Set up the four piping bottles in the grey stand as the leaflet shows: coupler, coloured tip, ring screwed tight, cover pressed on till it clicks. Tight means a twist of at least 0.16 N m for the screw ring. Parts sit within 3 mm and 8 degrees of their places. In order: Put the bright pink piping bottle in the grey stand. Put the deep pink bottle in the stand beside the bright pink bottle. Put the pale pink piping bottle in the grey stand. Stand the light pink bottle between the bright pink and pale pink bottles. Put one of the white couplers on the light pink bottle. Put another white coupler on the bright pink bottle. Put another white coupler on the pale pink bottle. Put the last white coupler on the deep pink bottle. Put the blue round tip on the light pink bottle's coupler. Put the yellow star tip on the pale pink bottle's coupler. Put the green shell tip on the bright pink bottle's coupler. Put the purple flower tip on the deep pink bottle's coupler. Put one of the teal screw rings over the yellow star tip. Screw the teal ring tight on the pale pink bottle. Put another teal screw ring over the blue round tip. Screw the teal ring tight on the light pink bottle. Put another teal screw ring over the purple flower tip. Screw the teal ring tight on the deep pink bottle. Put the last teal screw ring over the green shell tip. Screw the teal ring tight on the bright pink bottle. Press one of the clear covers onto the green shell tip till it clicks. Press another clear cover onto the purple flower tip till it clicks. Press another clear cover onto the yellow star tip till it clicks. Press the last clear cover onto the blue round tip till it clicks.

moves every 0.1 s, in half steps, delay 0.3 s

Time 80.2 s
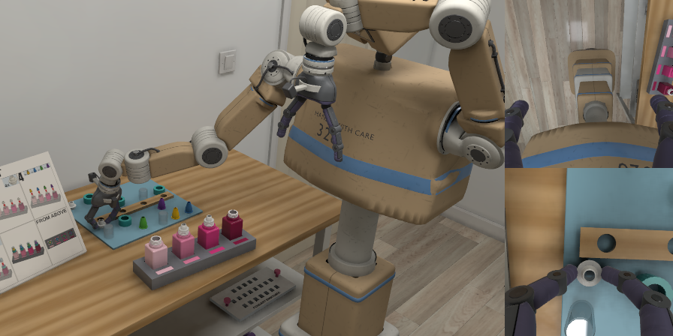C526 R406738623477595523571500571023t500480646i500520647e485669616 L538619518500600500429500571126t500575646i500426647e597549504

R559450451500458500500t500509497i500488496
R579456434499444499500t500510496i500486495
R585460428499440499500t500511496i500484494
R584464425501440499500t500512495i500482493
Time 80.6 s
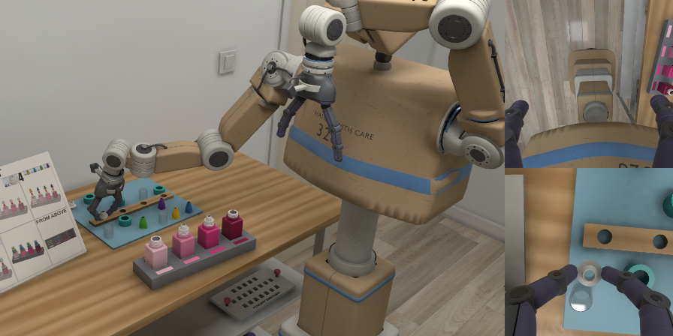C526 R410729619474594521564500577023t500480646i500520647e489672619 L538619518501600500429500571126t500575646i500426647e597549504

R584464425501440499500t500513495i500480492
R586464424500438497500
R586464424499438499500e559520480
R586464424499438499500e555516472
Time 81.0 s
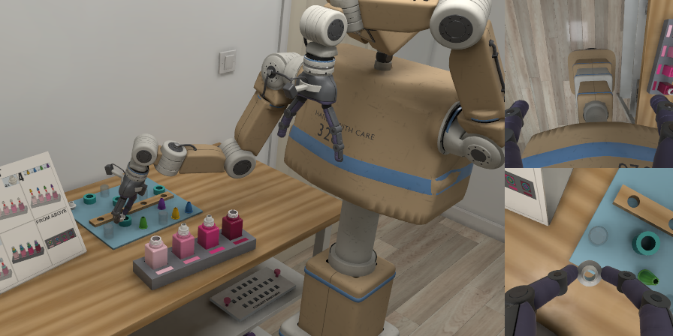C526 R426721604468594509527500596022t500481646i500520646e504679624 L538619518500600500429500571126t500575646i500426647e597549504

R586464424500440500500e550512469
R579472429501442499500
R569482436500448497500
R556490451499460499500
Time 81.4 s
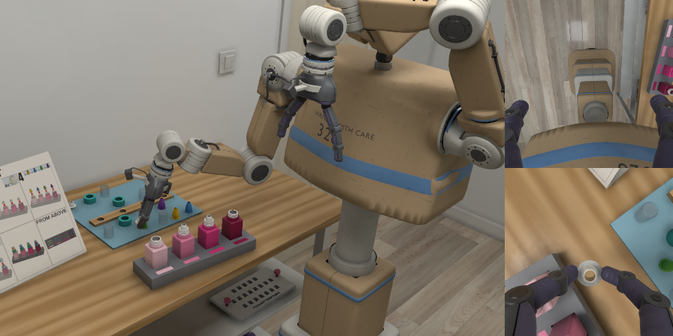C526 R443714588467594495484500599022t500481646i500520646e516683623 L538619518500600500429500571126t500575646i500426647e596549505

R541494464499472499500
R522496482499486499500t500511496i500483494
Rt500507498i500489496
Rt500505498i500491497
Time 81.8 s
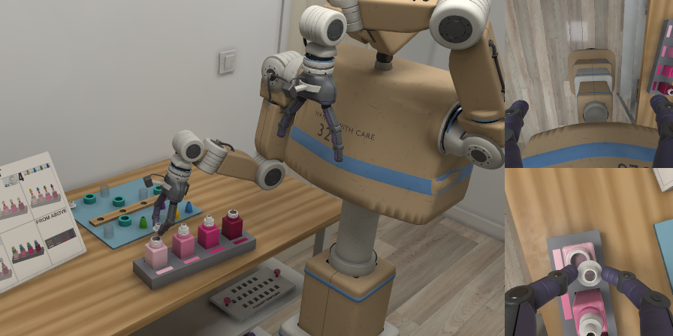C526 R456711576471594485454500589022t500481646i500520646e524685618 L538619518500600500429500571126t500575646i500426647e596549505

R503498500500500500500
R503498500
R497500497
R490502493501500501500
R487504491
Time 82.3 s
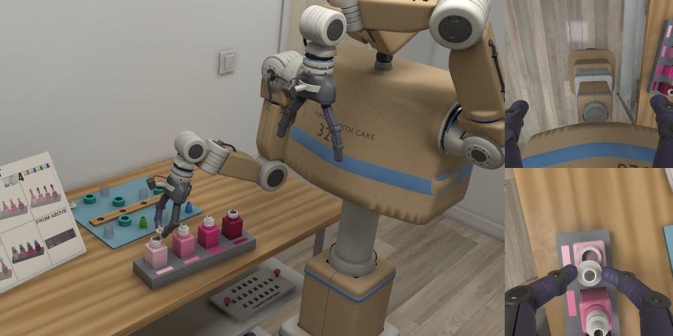C526 R457711575472595483450501587023t500480646i500520646e526685616 L538619518500600500429500571126t500575646i500426647e596549505

R488502492
R494502495
R499502499
R503506500
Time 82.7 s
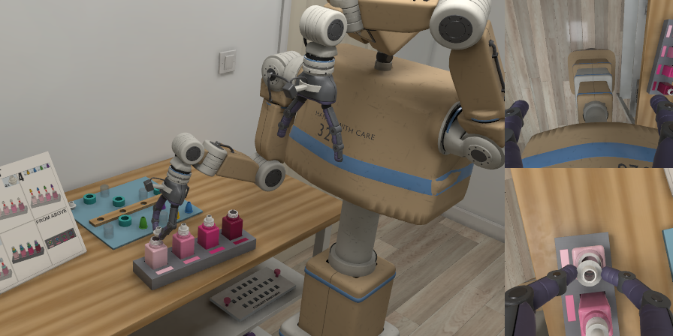C526 R455712574472595484450500587023t500480646i500520646e524685616 L538619518500600500429500571126t500575646i500426647e596549505

R504508501
R504510501
R503508500
R503506500
